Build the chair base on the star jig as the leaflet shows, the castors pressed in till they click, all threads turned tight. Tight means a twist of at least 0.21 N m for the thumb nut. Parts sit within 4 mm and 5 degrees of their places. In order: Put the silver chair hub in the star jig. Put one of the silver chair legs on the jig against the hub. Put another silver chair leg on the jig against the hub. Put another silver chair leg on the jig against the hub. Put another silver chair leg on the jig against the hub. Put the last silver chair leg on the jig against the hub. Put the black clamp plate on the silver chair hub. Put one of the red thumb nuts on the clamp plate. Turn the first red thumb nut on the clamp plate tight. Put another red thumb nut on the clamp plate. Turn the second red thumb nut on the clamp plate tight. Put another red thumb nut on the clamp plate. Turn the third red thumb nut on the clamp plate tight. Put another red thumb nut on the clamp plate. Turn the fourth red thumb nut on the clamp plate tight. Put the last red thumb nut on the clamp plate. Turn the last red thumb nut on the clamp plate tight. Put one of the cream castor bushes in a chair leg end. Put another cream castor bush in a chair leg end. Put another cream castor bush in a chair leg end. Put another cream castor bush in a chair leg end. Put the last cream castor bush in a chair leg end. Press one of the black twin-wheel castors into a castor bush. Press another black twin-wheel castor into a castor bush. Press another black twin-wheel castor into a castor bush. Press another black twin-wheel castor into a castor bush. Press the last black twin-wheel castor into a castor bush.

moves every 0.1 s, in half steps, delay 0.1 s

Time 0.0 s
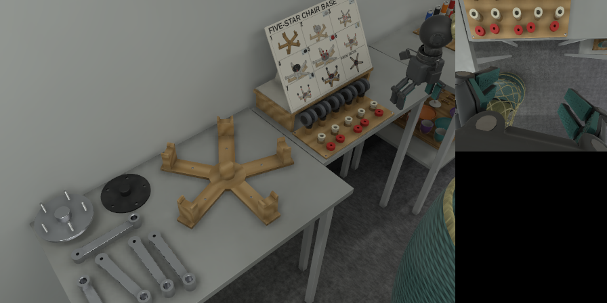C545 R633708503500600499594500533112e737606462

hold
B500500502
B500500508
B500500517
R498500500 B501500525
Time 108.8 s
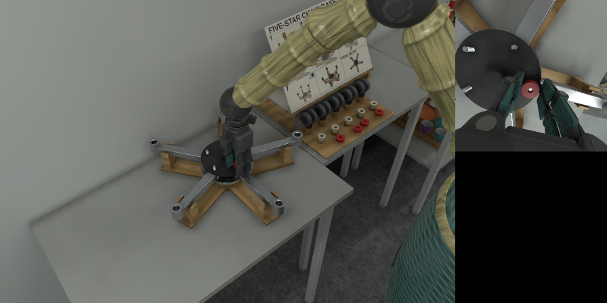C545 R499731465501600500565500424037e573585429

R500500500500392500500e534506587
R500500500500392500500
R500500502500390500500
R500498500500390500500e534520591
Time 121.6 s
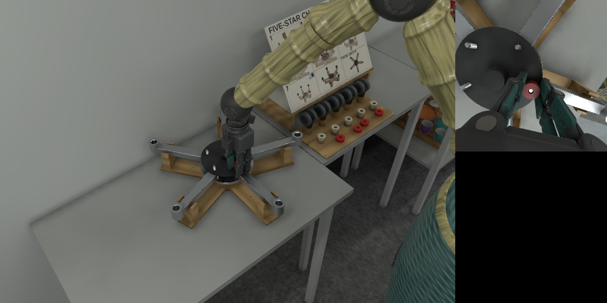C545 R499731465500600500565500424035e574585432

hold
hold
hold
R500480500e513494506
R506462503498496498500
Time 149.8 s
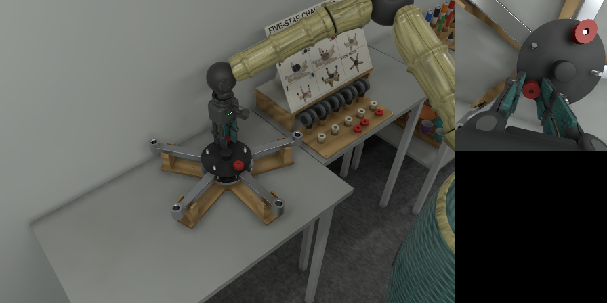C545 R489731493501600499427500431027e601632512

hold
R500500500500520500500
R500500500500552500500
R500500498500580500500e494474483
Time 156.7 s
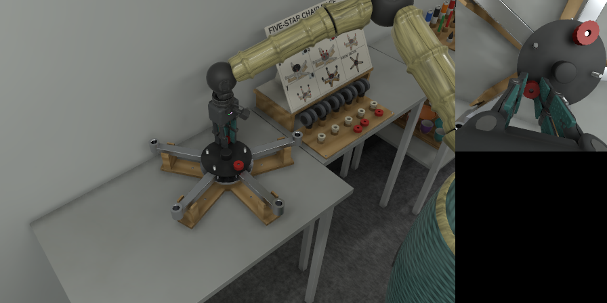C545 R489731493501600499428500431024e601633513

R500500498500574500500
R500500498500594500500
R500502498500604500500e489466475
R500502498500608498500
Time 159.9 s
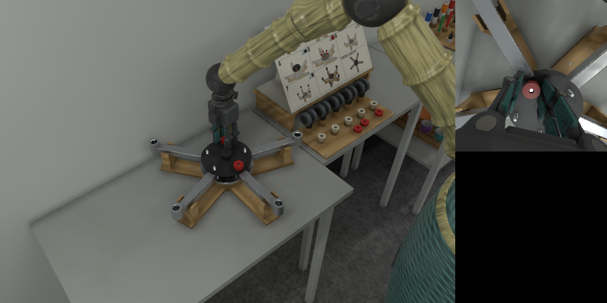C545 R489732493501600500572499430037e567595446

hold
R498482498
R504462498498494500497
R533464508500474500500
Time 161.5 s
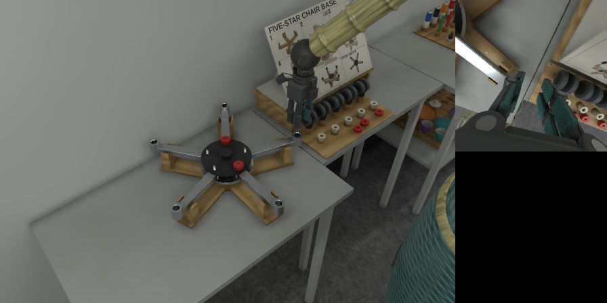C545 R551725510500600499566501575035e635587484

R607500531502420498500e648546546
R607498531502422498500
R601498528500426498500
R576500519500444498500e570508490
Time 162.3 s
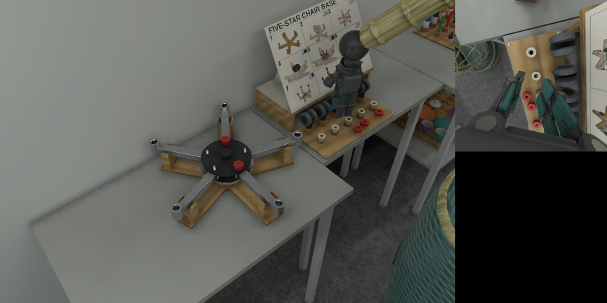C545 R585726520500600499484501599035e670590485

R531496508500476500500e466466460
R542510517500470500500e479478471
R564528524500456500500e486488482
R568540518500450498500e494498499
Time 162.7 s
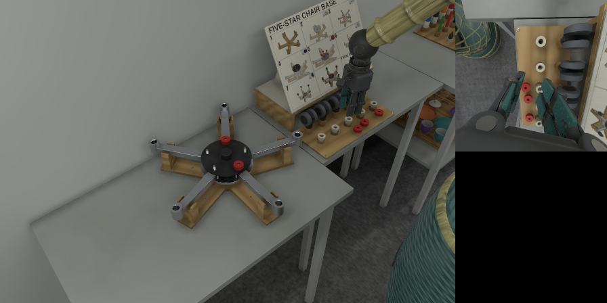C545 R594727522500600499463501593035e662581476

R551552510502460498500e497514522
R531562508502474500500e492524535
R515558506500488500500e482522534
R506540501e479516524
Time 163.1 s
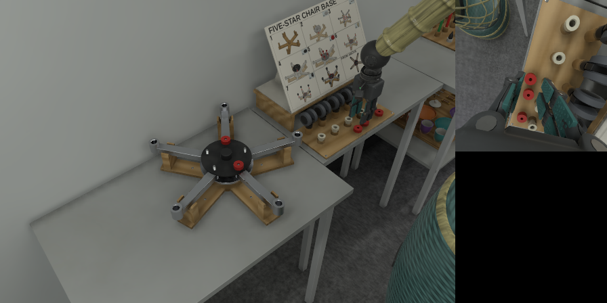C545 R604739525499600499440500580035e661584479

R500516496e487506511
Re496500502
hold
hold
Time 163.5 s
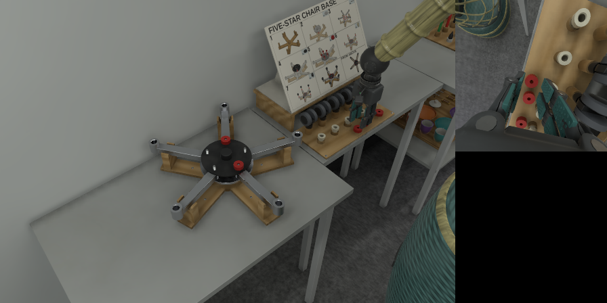C545 R605743525500600500440500580035e659586483

R498522500
R498542500
R498548502
R500540500
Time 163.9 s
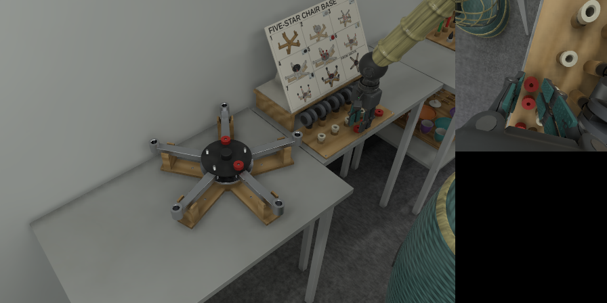C545 R604750525500600499440501580035e654589487

R500520498
R500504498
hold
R500500500500500500481
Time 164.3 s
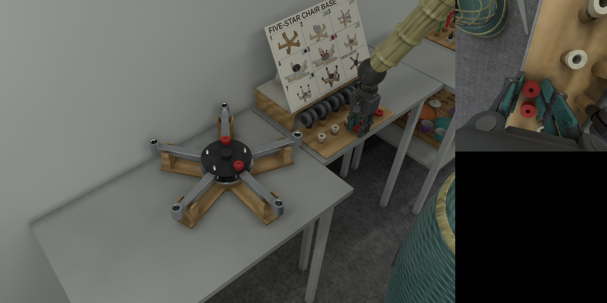C545 R604753525500600500440500580035e652590489

hold
hold
R500498498
hold
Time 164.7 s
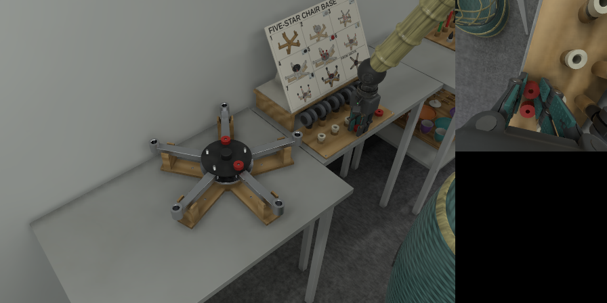C545 R604753525500600499440500580025e652590489

hold
hold
R500476500
R498448498
R496420496500498500500
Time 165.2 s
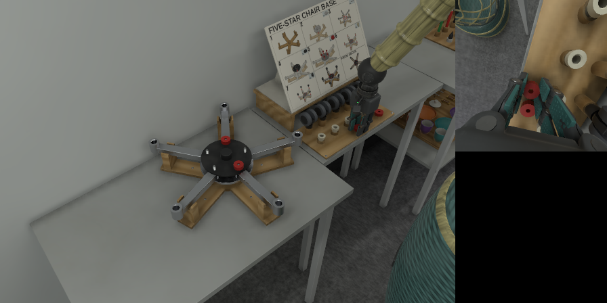C545 R604751525500600499440500580024e653589488

R489404493500492498500
R464404482500478498500e525462443
R437418468500462500500e477458441
R411446455500448500500e458474467
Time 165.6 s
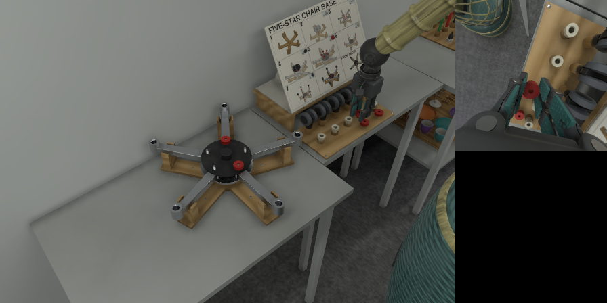C545 R599730522500600500431500572024e659579473

R395476447500438500500e463500506
R391496447498434500500e464516528
R390500447498434502500
R390500445500434502500
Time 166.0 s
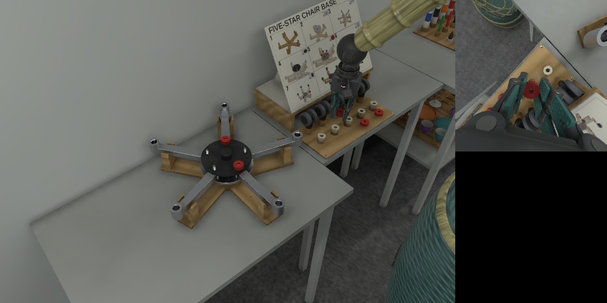C545 R577725511501600500406501533024e650580475

R390500441500434502500
R388502442498434502500
R388502444498434502500
R390502445498434502500
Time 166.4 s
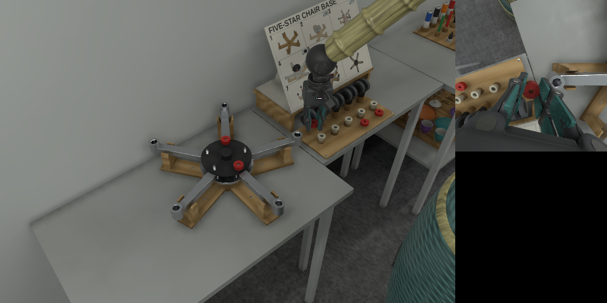C545 R556725500501600500400501490024e640584481

R390500443500434502500
R390500443500434502500
R390500445498434502500
R388502444498434502500
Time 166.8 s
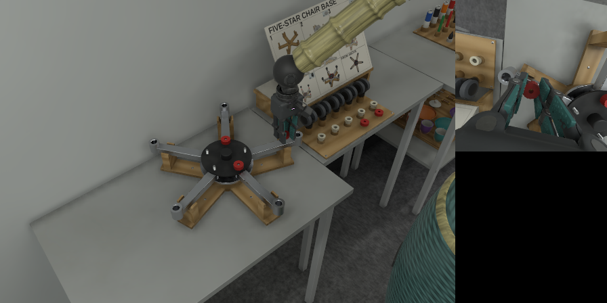C545 R532725488501600501417501444024e625591486

R388502442498434502500
R388502442500434502500
R392500445500434504500
R397502448498438502500
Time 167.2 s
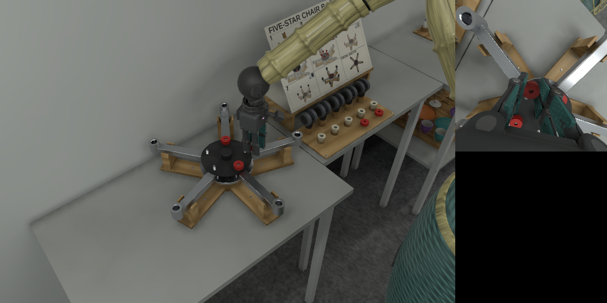C545 R508725476501600500454501411024e606599490

R407502453498444502500
R424502461500454502500
R445500471500468502500
R472500485500484502500
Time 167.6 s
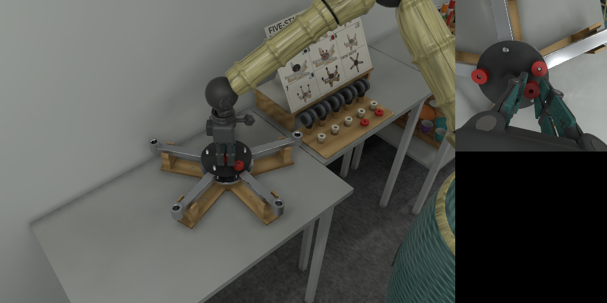C545 R488725466501600500494500400024e590608489

R492502497500494502500
R500500500
hold
R498500500
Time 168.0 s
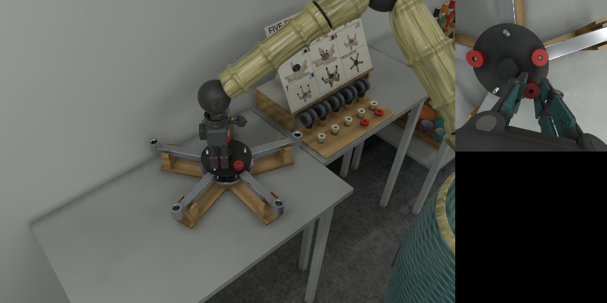C545 R485725465500600500502500400024e588610489

R484502500
R472504499
R478508497
R492512499
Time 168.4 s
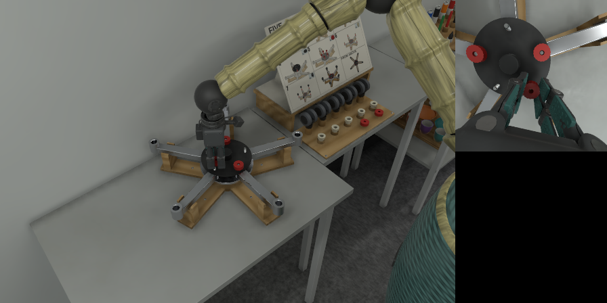C545 R482726465500600500502500400024e585611488

R502520500500500500500
R502526500
R500518500
hold
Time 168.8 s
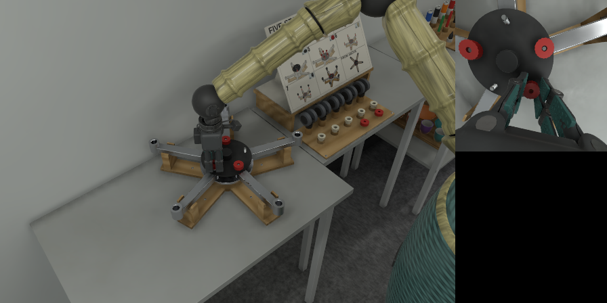C545 R481730465500600500502500400024e583613488

hold
R500504498500534500500
R500504498500570500500
R500504498500594500500
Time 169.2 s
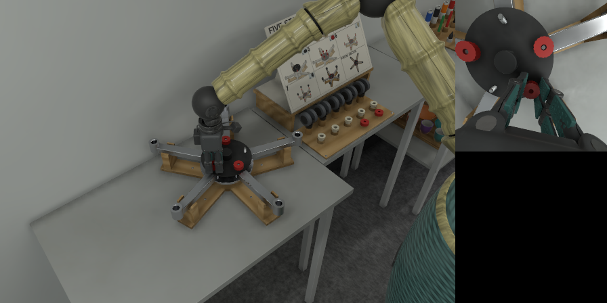C545 R481730465500600500492500400024e582612487

R500504498500608500500
R500504498500616500500
R500504498500616500500
R500504498500614500500
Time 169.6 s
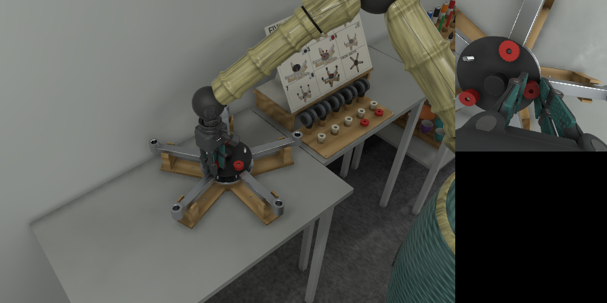C545 R481730465500600500418500443024e577601470

R502506498500616500500
R502506498500616500500
R502506498500616498500
R502506498500616498500
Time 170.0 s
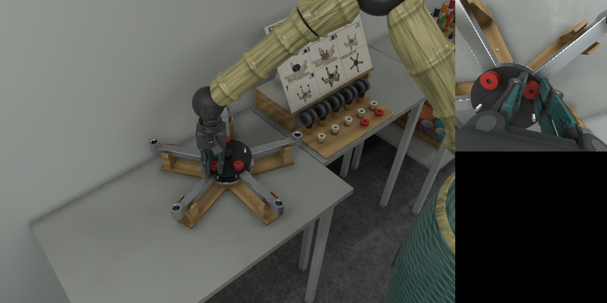C545 R480730465500600500401500515024e574596458

R502506498500616498500
R502506498500616498500
R502506498500614498500e463498405
R502506498500604498500
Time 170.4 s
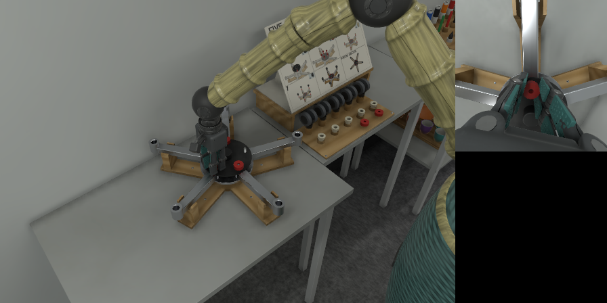C545 R480730465500600500449500586024e567592439

R502506498500596498500e474506434
R502506498500592498500e484506466
R502506498500590498500e491504487
R502506498498588500500e496502498
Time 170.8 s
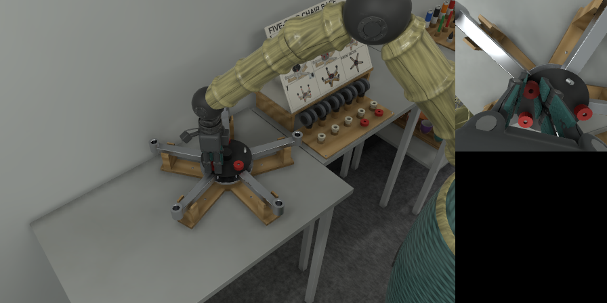C545 R480730465500600500520500598024e562593426

R502506498498588500500e496502500
R502506498500588498500e498502504
R502506496498590500500e499502506
R502506496498590500500e500502504
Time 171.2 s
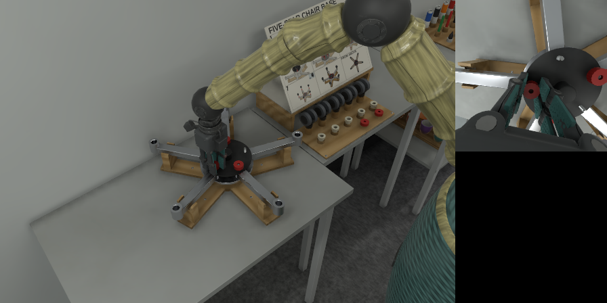C545 R480730465500600500582500558024e562593425

R502506496500590500500e498502504
R502506496498588500500e498502504
R502506496498590500500e498504500
R502506496500588500500e498504502
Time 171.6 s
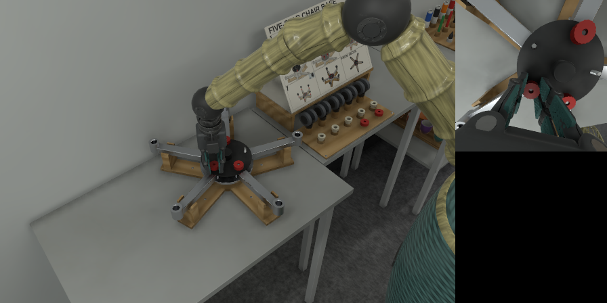C545 R480730465500600500600500494024e562593425

R502506496498588500500e498502504
R502506496498590500500e498502502
R500506496500590500500e501502508
R500506496500586500500e502500514
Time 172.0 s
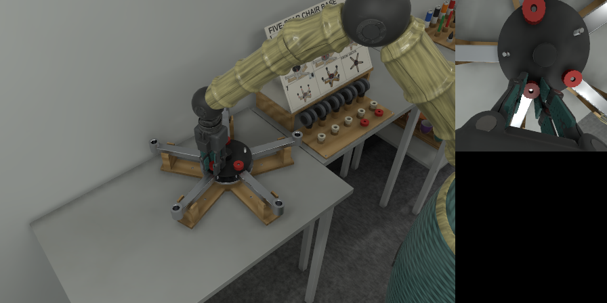C545 R481730465500600500580500440024e562593424

R500506498500566500500e501500510
R500506498500534500500
hold
hold
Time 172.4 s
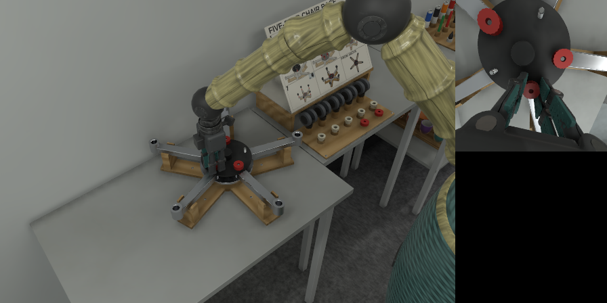C545 R481730465500600500544500410024e562593426

R500506498500500500513
hold
hold
hold
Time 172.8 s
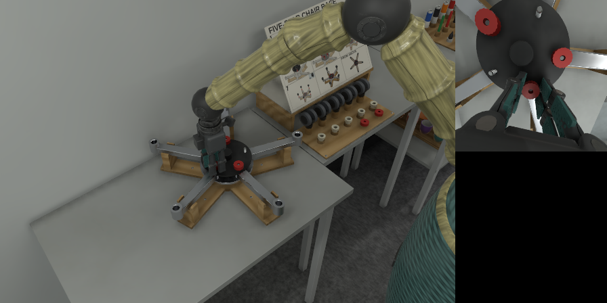C545 R481731465501600500544500410037e562593426

R502498500500496500500
R502498500500466500500
R500498500500430500500
R500498500498406500500e527500576
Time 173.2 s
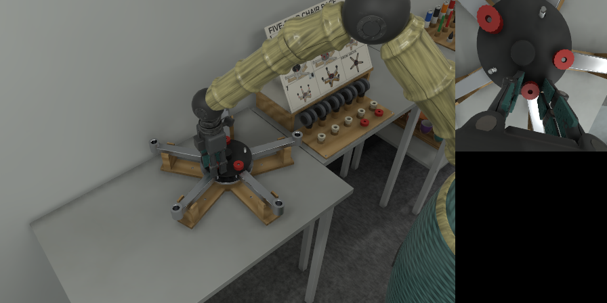C545 R481731465501600500553500415037e563593428

R500498500498394500500
R500500500500390500500e530508588
R500500498500390500500
R500498500500390500500
